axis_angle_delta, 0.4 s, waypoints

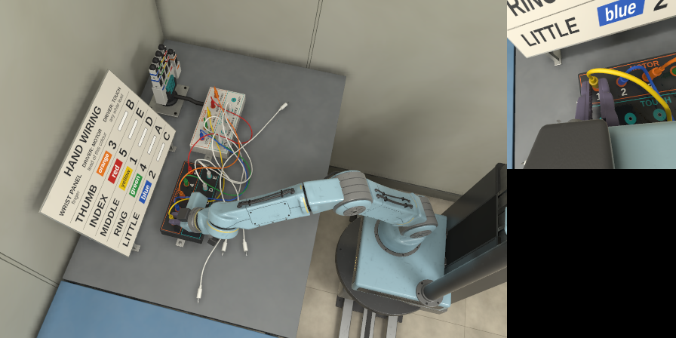R 766 228 80, 79 -3 -61, -5 -100 -1, 10. Base. Camera 468 594 1296, 9 -43 -90, -97 -23 1

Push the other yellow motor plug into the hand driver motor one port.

position: 0.0 0.0 -0.6; rotation: 0.65 0.48 -0.59 0.1; gripper: 0.0
base: 0.0 0.0 0.0
